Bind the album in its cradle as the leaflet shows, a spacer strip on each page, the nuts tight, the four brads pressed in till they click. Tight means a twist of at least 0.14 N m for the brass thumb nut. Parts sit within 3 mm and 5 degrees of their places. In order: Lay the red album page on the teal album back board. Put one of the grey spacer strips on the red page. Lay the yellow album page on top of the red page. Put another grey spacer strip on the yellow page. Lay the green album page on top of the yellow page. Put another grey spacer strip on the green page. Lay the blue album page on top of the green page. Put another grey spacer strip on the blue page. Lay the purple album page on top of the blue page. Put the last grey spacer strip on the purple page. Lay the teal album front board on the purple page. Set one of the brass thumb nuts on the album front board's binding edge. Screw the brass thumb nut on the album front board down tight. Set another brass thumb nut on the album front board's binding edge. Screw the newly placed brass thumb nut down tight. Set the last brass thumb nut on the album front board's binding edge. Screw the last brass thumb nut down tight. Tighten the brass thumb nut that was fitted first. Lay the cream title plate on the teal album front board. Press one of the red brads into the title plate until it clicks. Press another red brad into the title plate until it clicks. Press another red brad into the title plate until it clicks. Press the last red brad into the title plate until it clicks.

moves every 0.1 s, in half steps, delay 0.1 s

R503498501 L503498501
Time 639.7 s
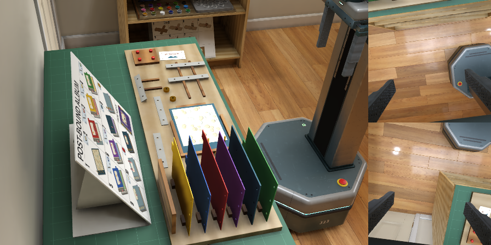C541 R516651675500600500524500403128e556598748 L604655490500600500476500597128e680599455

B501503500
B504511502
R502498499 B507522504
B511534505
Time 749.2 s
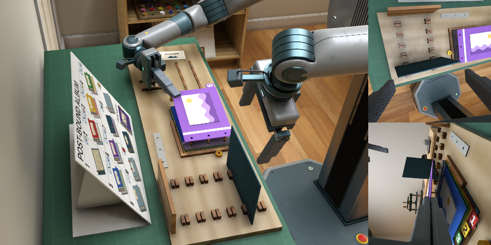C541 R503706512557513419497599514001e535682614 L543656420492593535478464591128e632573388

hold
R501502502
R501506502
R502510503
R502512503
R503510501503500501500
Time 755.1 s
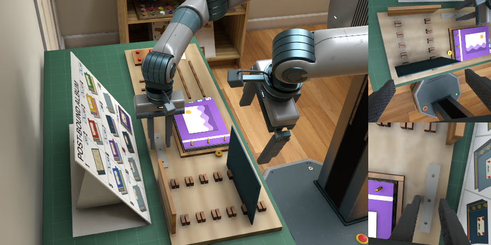C541 R491721473501600500402501480034e526644550 L543656420492593535478464591128e632573388

R503518505
R502506503
hold
hold
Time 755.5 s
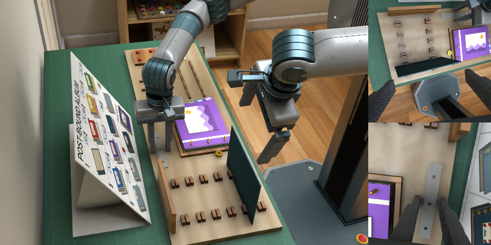C541 R491724473500600500402500480034e526646550 L543656420492593535478464591128e632573388

R502498503498500501466
hold
hold
R502498503500500500500
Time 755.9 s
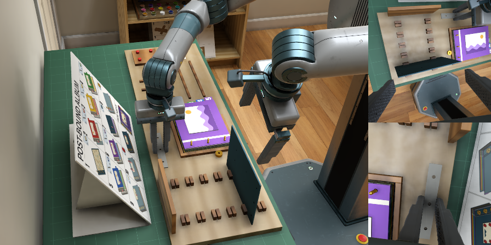C541 R491724473500600500402500480021e526646551 L543656420492593535478464591128e632573388

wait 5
R501498504
hold
hold
R501484504
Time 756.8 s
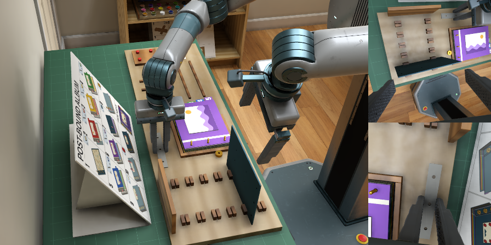C541 R491724473500600500402500480021e526646551 L543656420492593535478464591128e632573388

R502466503
R504444502500504500500
R509430503500510500500
R522434504500526500500
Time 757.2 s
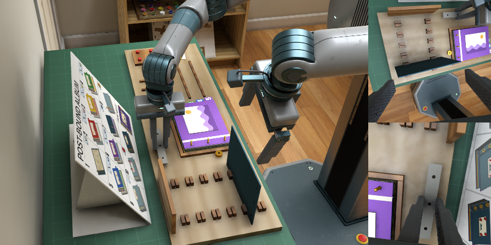C541 R491718473500600500402500482021e525642552 L543656420492593535478464591128e632573388

R538444506500546500500
R555464506500566500500
R566478508500580500500
R570488510499586498500
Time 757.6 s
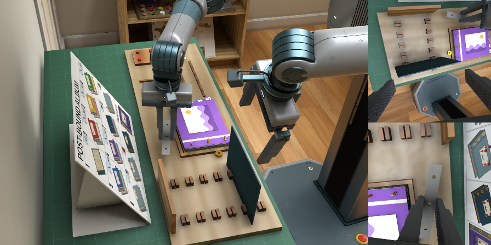C541 R498711474499600500401499513021e523640556 L543656420492593535478464591128e632573388

R573494508499590498500
R573498508501590497500
R573502508501592497500e505532507
R573502508502592499500
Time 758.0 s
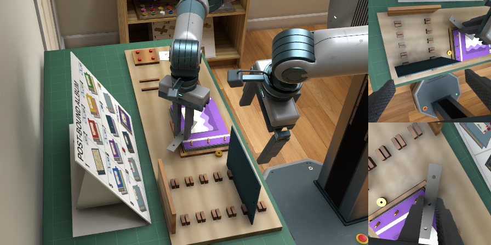C541 R509711475500600500419500558021e522643559 L543656420492593535478464591128e632573388

R573504508500592500500
R573504508500588500500
R568504507500584500500
R555502506500568500500
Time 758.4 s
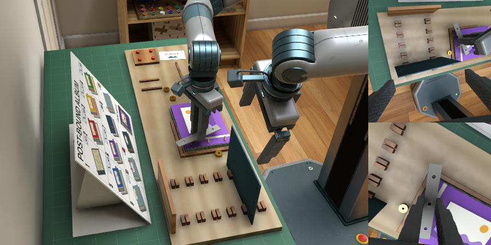C541 R521711475500600500455500589021e523648561 L543656420492593535478464591128e632573388

R541502506500550500500
R525500505500530500500
hold
hold
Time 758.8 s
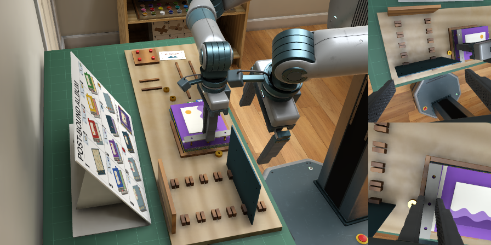C541 R526712476499600500476500597021e523651561 L543656420492593535478464591128e632573388

hold
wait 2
R498500501499500498500
R497504502
R497506502
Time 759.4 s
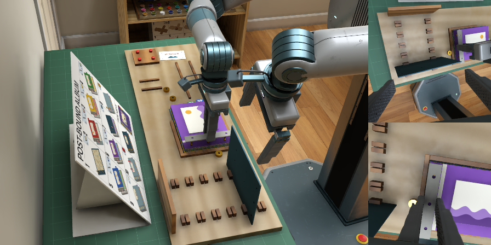C541 R526712476500600500477500597021e523651561 L543656420492593535478464591128e632573388

R499506503499502498500
R499506503
R501506502
R501512502500500500500
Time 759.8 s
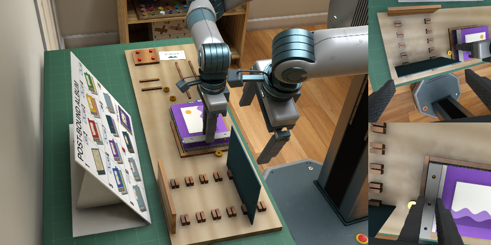C541 R525713476501600500478501597021e524652561 L543656420492593535478464591128e632573388

R502516503
R502518503
R502514503
hold
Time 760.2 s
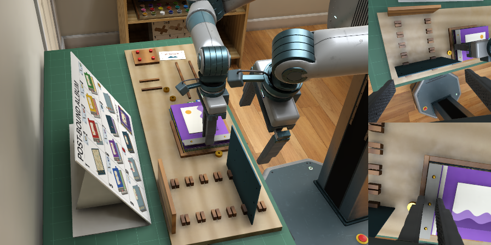C541 R525716476501600500478500597021e524653561 L543656420492593535478464591128e632573388

hold
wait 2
R499500503
hold
R501502504
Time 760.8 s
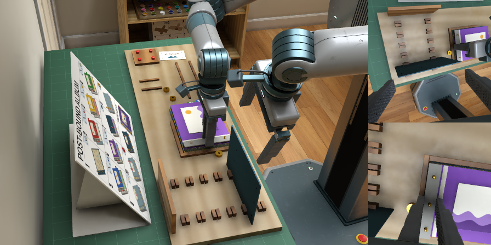C541 R525717476501600500478500597021e524654561 L543656420492593535478464591128e632573388

R502502503
R502504503
R501504502
R501504502
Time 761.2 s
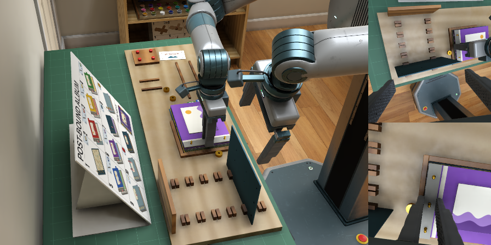C541 R525718476501600500478500597021e524654561 L543656420492593535478464591128e632573388

hold
hold
R501500502500500500510
R501500502499500498508
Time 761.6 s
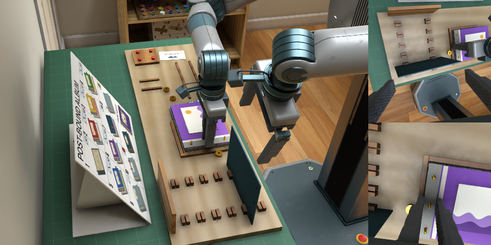C541 R525718476501600500478500597021e524654561 L543656420492593535478464591128e632573388

hold
hold
hold
hold
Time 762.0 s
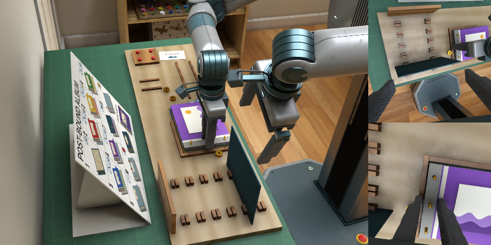C541 R525718476501600499478501597029e524654561 L543656420492593535478464591128e632573388

R502482503500498500500
R502464503497496499497
R505446504488488496500
R509438503474478491500
R513442505460464484500
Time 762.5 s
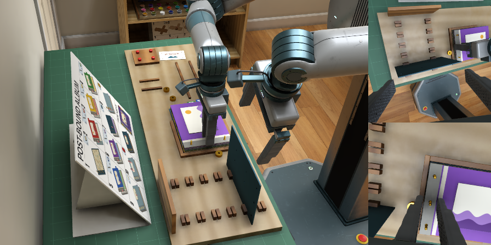C541 R525713476502600497474504597026e523652565 L543656420492593535478464591128e632573388

R519450506446452478500
R523456509440444476500
R526458509437442475500
R524458507435442476500
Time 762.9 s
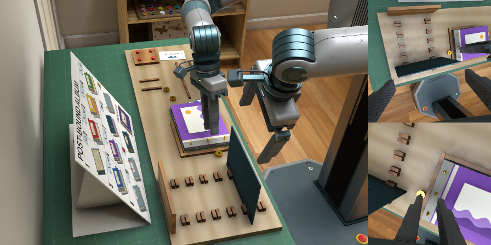C541 R528705477517594472453533582026e521658581 L543656420492593535478464591128e632573388

R523460506435442484500
R520462501437446497500
R518464495437452511500
R515466487438458530500
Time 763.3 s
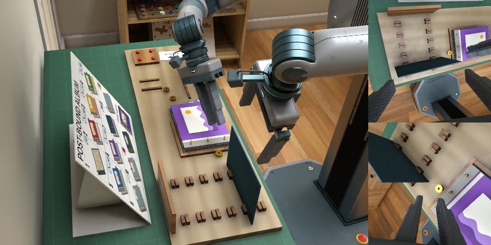C541 R532699477536579450435560548026e524666593 L543656420492593535478464591128e632573388

R515470480438464545500
R512470475438468555500
R512470472439472559500
R514468471437474560500
